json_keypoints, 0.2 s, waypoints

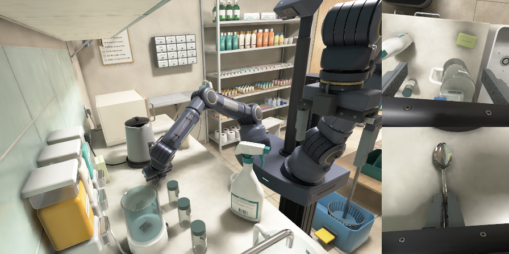R 631 -128 16, 10 -56 -82, -98 -18 0, 6. L 358 383 332, 0 0 -100, 0 100 0, 110. Camera 751 599 547, -36 -85 -39, -90 42 -7
{"right": {"points": [619.2, -60.6, 114.4, 644.2, -125.9, 15.9, 618.2, -130.6, 16.0]}, "left": {"points": [358.6, 383.4, 452.2, 358.3, 448.3, 332.1, 358.4, 318.3, 332.2]}}

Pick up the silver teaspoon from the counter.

{"right": {"points": [602.5, -51.7, 143.2, 624.6, -113.5, 42.2, 604.6, -117.4, 42.3]}, "left": {"points": [358.9, 382.9, 452.2, 358.8, 448.0, 332.3, 358.8, 318.0, 332.2]}}
